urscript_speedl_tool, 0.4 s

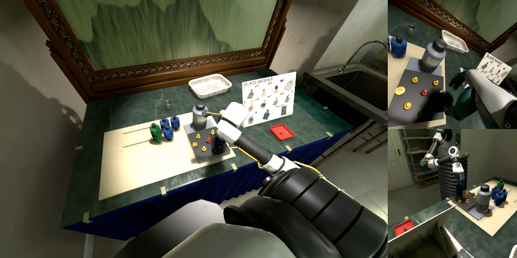R 138 534 466, -2 100 2, 12 -1 99, 45, tips 15 17 124, 24 77 126, 6 77 125, -10 40 62, -22 40 56. Base. Head -32 49. Camera 745, 0 76 65, 100 0 0

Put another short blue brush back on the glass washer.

speedl(in_tool([0.143, 0.023, 0.008, 0.01, 0.00, -0.61]), a=5)
rq_move(135)
set_thumb([0.000, 0.000, 0.000])
set_index([-0.003, -0.001, 0.000])
set_middle([0.000, 0.000, 0.000])
set_ring([0.000, 0.000, 0.006])
set_little([0.001, 0.000, 0.004])
set_base([0.000, 0.000, 0.000])
set_head([0.00, 0.00])
